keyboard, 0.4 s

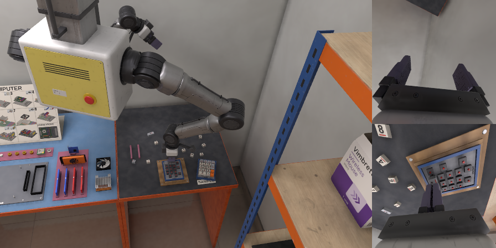R 9 1240 1022, 0 100 0, 5 0 -100, 2. L -100 781 1352, 61 74 28, -43 1 90, 94. Base. Camera 1298, 5 70 71, 100 -7 0

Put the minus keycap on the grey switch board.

R> a64 r1 w1 e34 z23
